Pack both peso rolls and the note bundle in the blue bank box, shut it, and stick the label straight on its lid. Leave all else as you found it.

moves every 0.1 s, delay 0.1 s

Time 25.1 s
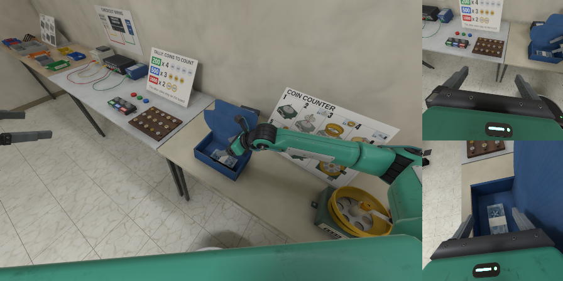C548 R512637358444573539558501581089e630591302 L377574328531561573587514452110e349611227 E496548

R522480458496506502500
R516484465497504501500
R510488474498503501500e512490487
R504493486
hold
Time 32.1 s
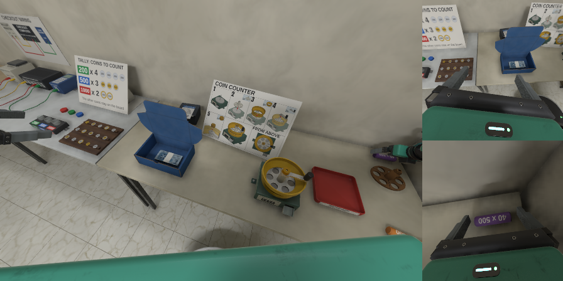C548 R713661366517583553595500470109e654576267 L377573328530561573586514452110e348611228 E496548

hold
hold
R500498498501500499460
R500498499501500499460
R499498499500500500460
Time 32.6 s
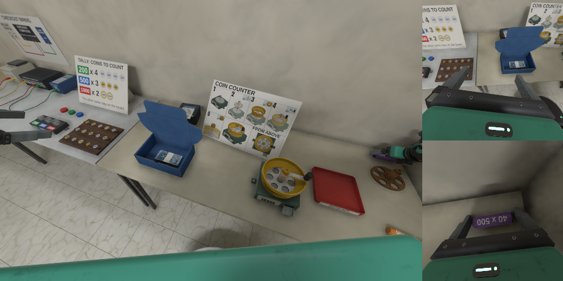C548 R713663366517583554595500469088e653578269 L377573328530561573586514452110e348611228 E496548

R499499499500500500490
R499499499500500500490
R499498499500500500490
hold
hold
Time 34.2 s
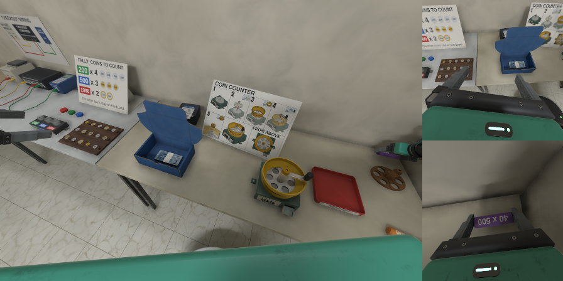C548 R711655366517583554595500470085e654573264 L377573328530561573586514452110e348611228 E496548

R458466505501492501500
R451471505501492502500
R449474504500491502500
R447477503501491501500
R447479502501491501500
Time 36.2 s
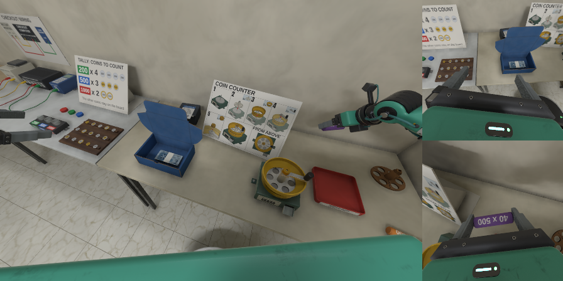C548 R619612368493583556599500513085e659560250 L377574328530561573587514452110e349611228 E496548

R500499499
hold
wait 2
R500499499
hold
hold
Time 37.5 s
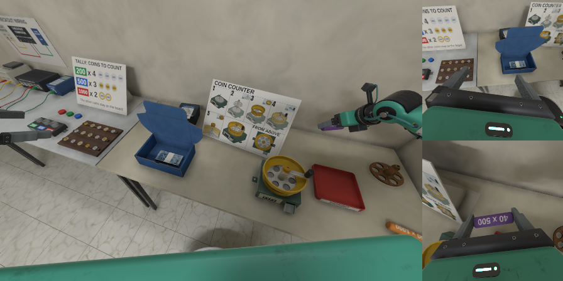C548 R618613368492583555599501513085e659561252 L376573328530561573586515452110e349611227 E496548

B493554469
B492561465
B491566462
B491567462
B492567462
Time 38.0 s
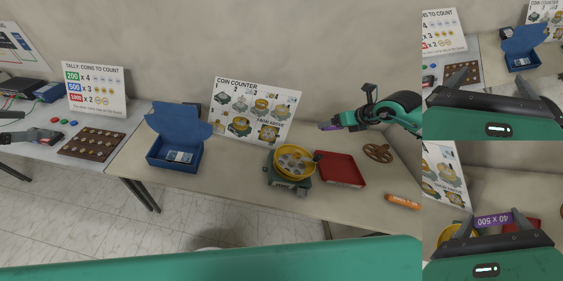C548 R618612368492583556599500513085e661561254 L377574328530561573587514452110e352611227 E496548

B492563464
B492558467
B493549471
B495540476
B496529483
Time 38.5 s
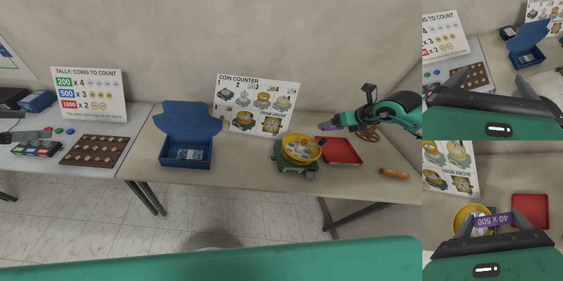C548 R619612368493583556599500513085e661561253 L377574328531561573587514452110e351611227 E496548

B498517491
hold
hold
hold
hold
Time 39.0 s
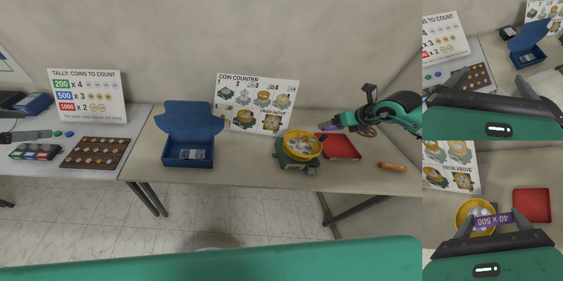C548 R619612368492583555599500513085e658561250 L377573328530561573586514452110e348611228 E496548

hold
hold
hold
hold
R488501500500498500500
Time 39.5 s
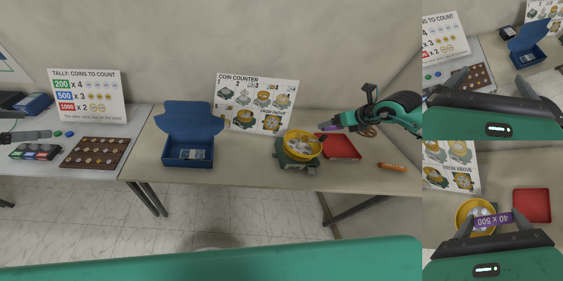C548 R619612368492583556599500513085e659561250 L377574328530561573586514452110e349611228 E496548

R473503501500495499500
R457506501501493499500
R449507501501492499500
R445508500501491499500
R444508499500490499500
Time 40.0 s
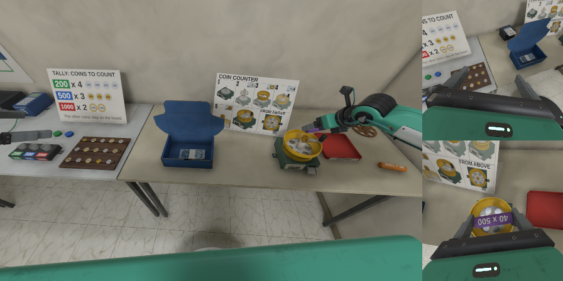C548 R601616369488583555597498523085e657564257 L377574328530561573587514452110e349611228 E496548

R444508498500490500500
R444508498500491500500
R444508498501491499500e486517534
R444508498500491499500e483515537
R444508498500491500500
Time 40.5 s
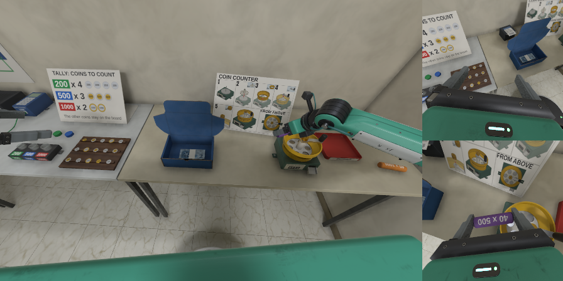C548 R571621368480583553592497540085e652573274 L377574328530561573587514452110e349611228 E496548

R444508497500491500500
R444509497500492500500
R445508497500493501500
R446508498500493501500e469517536
R445509498500493501500e467517535
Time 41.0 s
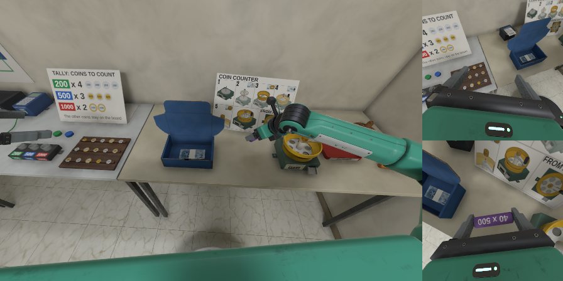C548 R542626367472583549585497552085e640583292 L377574328530561573587514452110e349611228 E496548

R445509498500494501500e464517534
R445509497499495501500e461516533
R446509498499495501500e460515531
R446509499500496501500e458516528
R446510499500496501500e456515526
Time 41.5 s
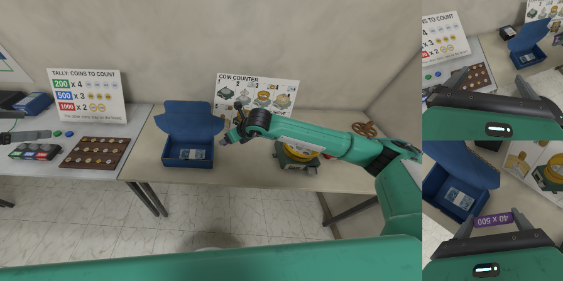C548 R513631367467583545579499561085e622592309 L377574328530561573587514452110e349611228 E496548

R446509500500497501500e454513524
R447510501500498501500e453512522
R449510502500499501500
R459509502
R471507501
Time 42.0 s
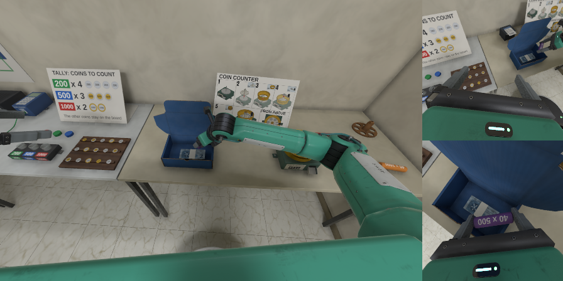C548 R485638367464583543577500564085e598599321 L377574327530561573587514452110e349611227 E496548

R486503500
R496500499
hold
hold
hold
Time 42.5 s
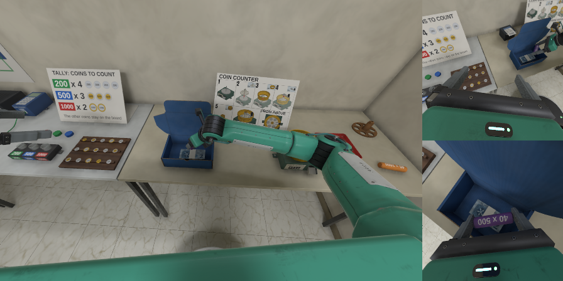C548 R479639368464583543577500564085e590601323 L377574327530561573587514452110e349611227 E496548

hold
R502498500
hold
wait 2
R501507500
R500516501
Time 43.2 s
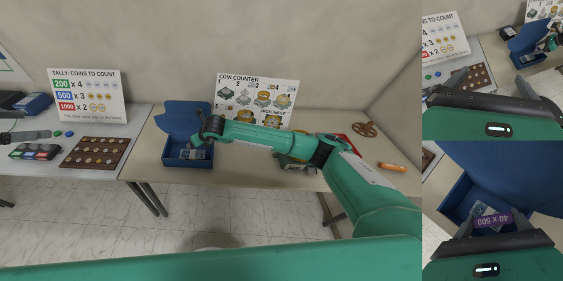C548 R479640368464583543577500564085e590601323 L377574327531561573587514452110e349611227 E496548

R499522501
R499522501
R499522501
R499519501
R500517501
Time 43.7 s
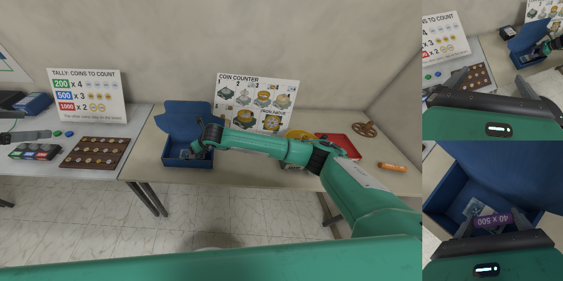C548 R478652369464583543577500564085e589606321 L377574327531561573587514452110e349611227 E496548

R500515500500500500512
R500509500
hold
hold
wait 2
R502486498
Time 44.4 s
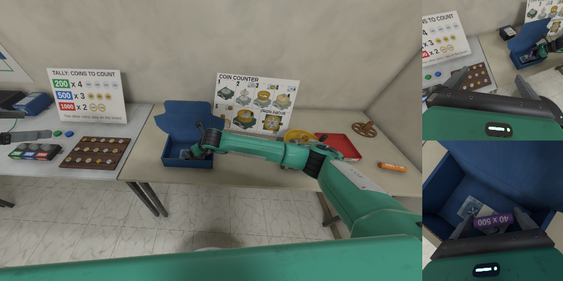C548 R478657370464583543577500564097e588609320 L377574328531561573587514452110e349611228 E496548

R504472496e504486506
R505460495e506480509
R507458495500501500500
R522462496500505500500
R539468497500510500500
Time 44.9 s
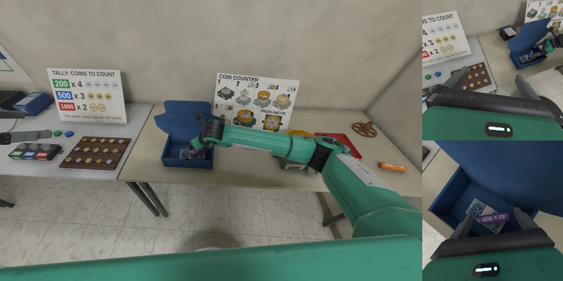C548 R479643368464583543577500563097e590602323 L377574328531561573587514452110e349611228 E496548

R551476497500513500500
R555479498501515500500
R557482498501516500500
R557483497500516500496e536487483
R558485497500516499500
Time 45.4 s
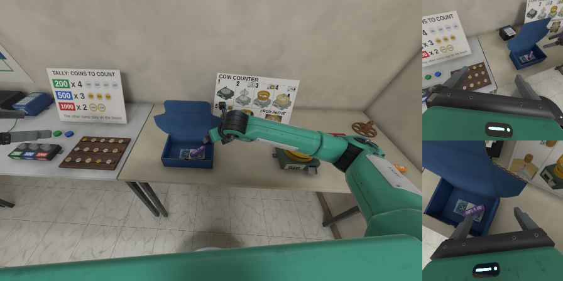C548 R504630368475582551590500544097e608597317 L377573328531561573586514452110e349611228 E496548

R559485497500517499496
R559487497500518499500
R560486497501519500497
R559487496501519500500
R560488495500519499497e531484475
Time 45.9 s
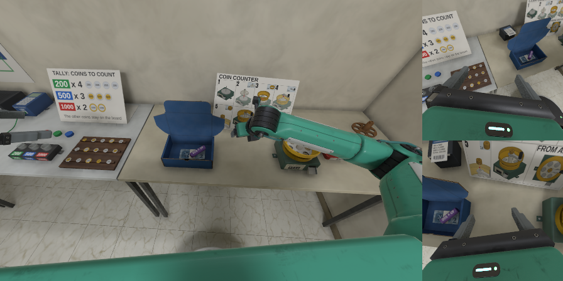C548 R534623367492582556599499514086e626591306 L377574328531561573586514452110e349611228 E496548

R559490495500519499500
R559490495500519499497
R560491495500519500500
R560492495501519500497
R560494494501520499500
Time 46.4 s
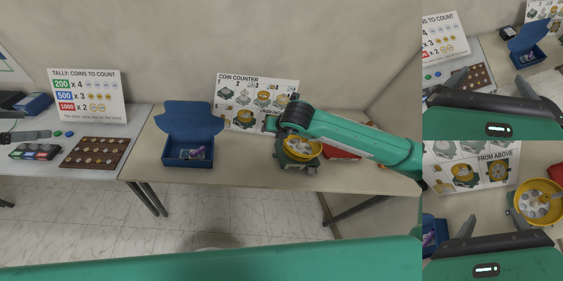C548 R565617365512582556598499480080e641584291 L377574328531561573586514452110e349611228 E496548

R559494494500520499497
R558495494500520499500
R558496493500520499497e515484475
R559498492501520499500
R559498492501520500497
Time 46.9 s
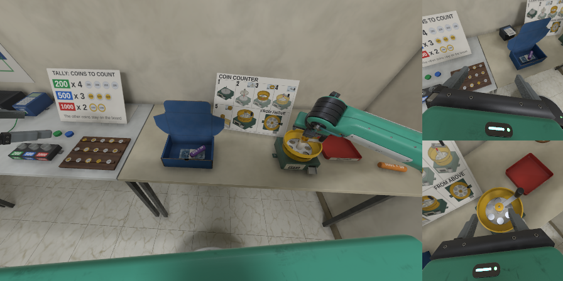C548 R596615362532581548585498447071e650576276 L377574328531561573586514452110e349611228 E496548

R559499492500520500500
R558500492500520499496
R558502492500519499500
R558503492501519499497
R558505492501520499500
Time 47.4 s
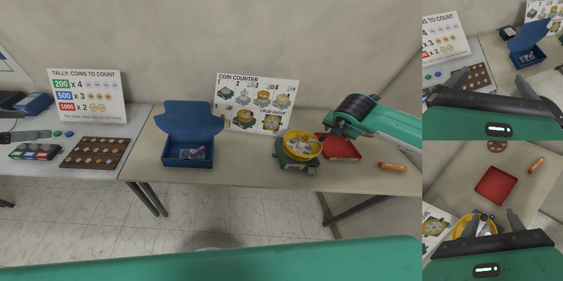C548 R626616359548581535561498421064e656570264 L377573328530561573586514452110e349611228 E496548

R557506491501519499496
R558508491500519499500
R556509491500518499497
R556511491501518499500
R556512491501518499500
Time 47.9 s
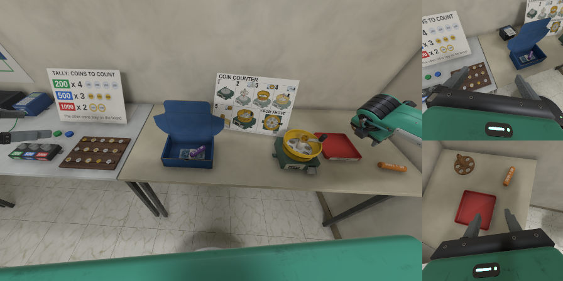C548 R656620355558580517530498405054e657567258 L377573328530561573586514452110e348611228 E496548

R555513491501517499500
R553516491501516499500
R552519492501516499500
R552521492500516499500e496509513
R550524492500515500500e495510516
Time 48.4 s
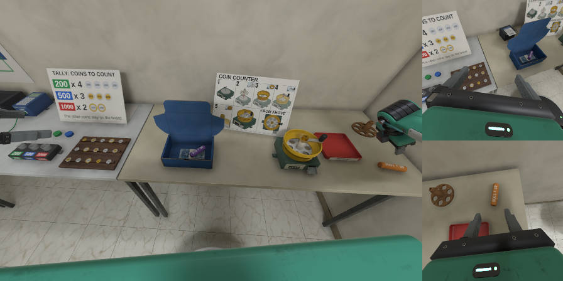C548 R685628351561579499499499400054e657568259 L377573328530561573586514452110e348611228 E496548

R546525493501514500500
R536524494501511499500
R524520495501508499500
R511511497500504499500
hold
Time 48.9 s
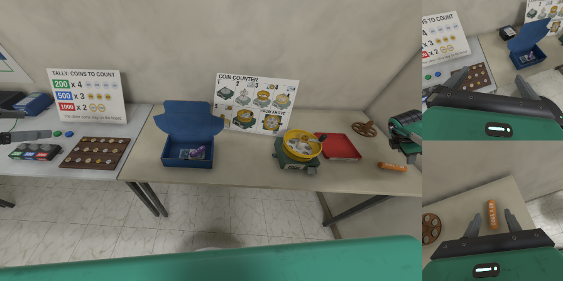C548 R707641348559579485476500403054e654574267 L377573328530561573586514452110e348611228 E496548

hold
R499498499501500500500
hold
R500501500
R502510501
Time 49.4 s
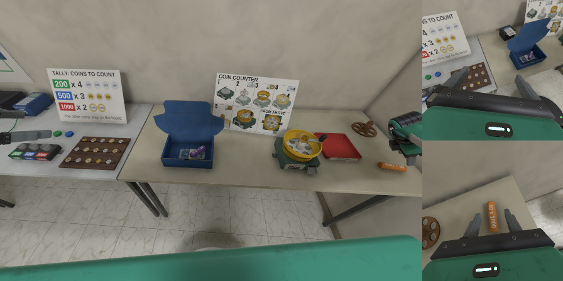C548 R708642348560579485475500403054e654575267 L377573328530561573586514452110e348611228 E496548

R505519502
R508526502500499500500
R509529501
R508526499
R507522498
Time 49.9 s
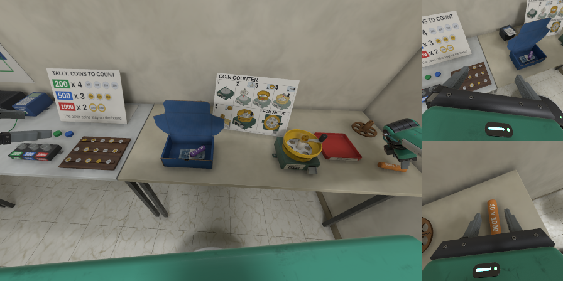C548 R711652349559579485476500403054e651580271 L377573328530561573586514452110e348611228 E496548

R506518498
R505516498
R503509498
hold
hold
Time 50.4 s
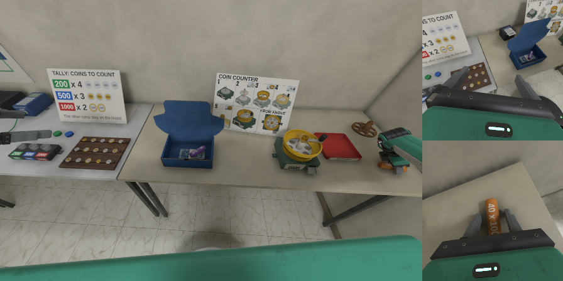C548 R714662348559579485476500403054e649585275 L377573328530561573586514452110e348611228 E496548

R499498499500500500460
R500498499500500500460
R500499500500500500460
R500499500500500499469
R499499499
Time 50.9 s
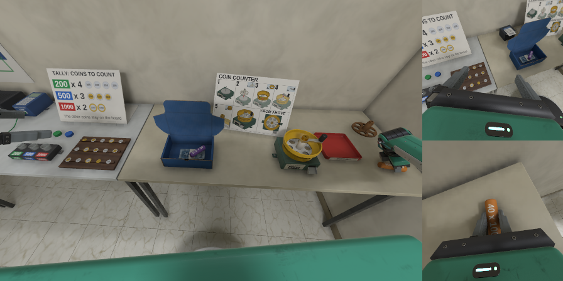C548 R714662348559579485476500403026e649585275 L377573328530561573586514452110e348611228 E496548

R499499499
R499499499500500500500
hold
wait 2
R499487499
R498473499
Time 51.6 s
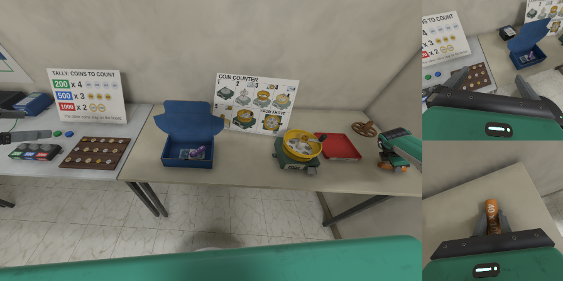C548 R714662348560579485476500403026e649585275 L377573328530561573586514452110e348611228 E496548

R495456498
R488449498
R478447498
R468451498
R459459497500499500500
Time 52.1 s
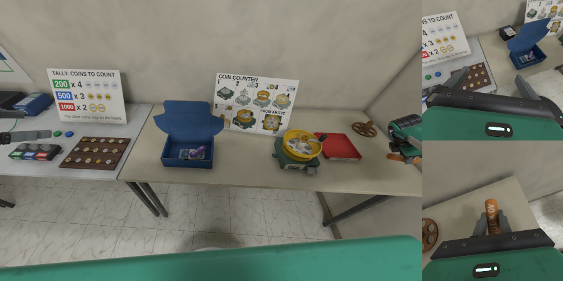C548 R709642348560579485476500403026e653576268 L377573328530561573586514452110e348611228 E496548

R452464497500498501500
R448471498501495502500
R446476499501492503500
R443481499501490503500
R442484499501489504500
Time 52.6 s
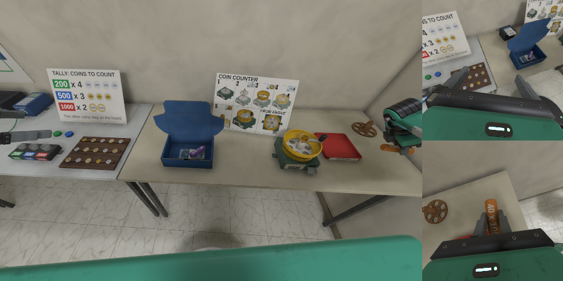C548 R685626347559580491484501401026e657568259 L377573328530561573586514452110e348611228 E496548

R441487500502488504500
R441489500502488504500
R441492501502488504500
R440494501503487504500
R440496501503486503500
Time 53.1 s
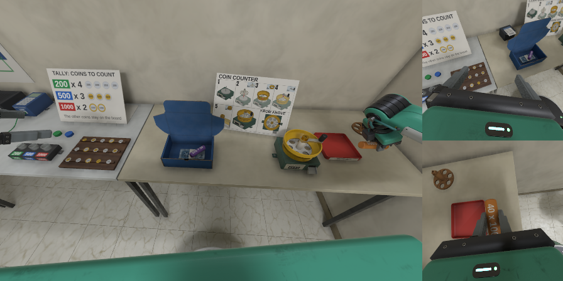C548 R656620347555584505505503400026e657566256 L377573328530561573586514452110e348611228 E496548

R439496502503485503500
R440497503503485503500e496507515
R439499503503485503500e495508518
R440500503504484502500
R440500503504484501500
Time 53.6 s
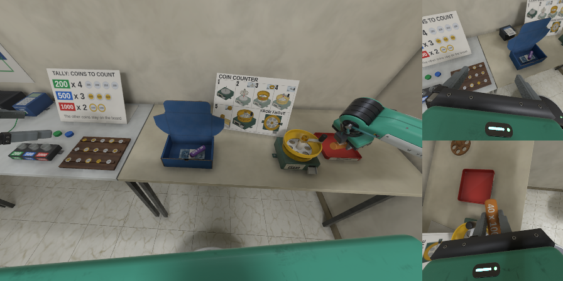C548 R625619349547585523530510405026e656568262 L377574328530561573586514452110e348611228 E496548

R439500503503484501500
R440501504503484501500
R441502504503484500500
R441502504503483500500e482520533
R441502504503483499500e481518534
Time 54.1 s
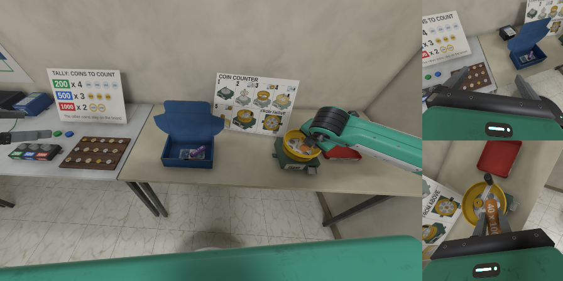C548 R594620351537584541556515418026e651578275 L377574328530561573587514452110e349611228 E496548

R442502504503483499500
R441502505503483498500
R441503505502482498500
R441503505502482498500
R442503506502483497500e466513536
